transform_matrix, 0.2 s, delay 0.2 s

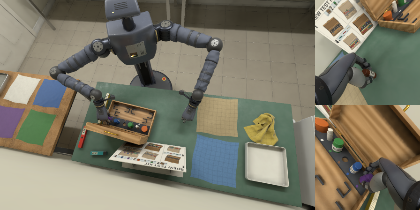R 464 -324 866, 1 0 -100, 99 -15 1, 20, tips 16 28 124, 24 61 125, 7 66 125, -10 43 56, -22 41 51. L 596 211 843, 0 0 -100, -72 70 0, 16, tips 15 -28 124, 24 -58 125, 6 -61 125, -10 -43 56, -22 -42 50. Base. Camera 887 46 1960, -36 0 -93, 24 97 -10
right matrix: 0.155 0.988 0.007 0.464 0.988 -0.155 0.000 -0.324 0.001 0.006 -1.000 0.866; gripper: 0.020; thumb: 0.016 0.028 0.124; index: 0.024 0.061 0.125; middle: 0.007 0.066 0.125; ring: -0.010 0.043 0.056; little: -0.022 0.041 0.051
left matrix: -0.697 -0.717 0.001 0.596 -0.717 0.697 -0.003 0.211 0.002 -0.003 -1.000 0.843; gripper: 0.016; thumb: 0.015 -0.028 0.124; index: 0.024 -0.058 0.125; middle: 0.006 -0.061 0.125; ring: -0.010 -0.043 0.056; little: -0.022 -0.042 0.050
base: 0.000 0.000 0.000

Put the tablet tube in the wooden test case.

right matrix: 0.155 0.988 0.006 0.464 0.988 -0.155 -0.009 -0.324 -0.008 0.008 -1.000 0.860; gripper: 0.005; thumb: 0.016 0.038 0.121; index: 0.023 0.058 0.124; middle: 0.006 0.061 0.123; little: -0.021 0.041 0.051
left gripper: 0.001; thumb: 0.017 -0.042 0.120; index: 0.021 -0.049 0.122; middle: 0.006 -0.057 0.123; little: -0.021 -0.042 0.050
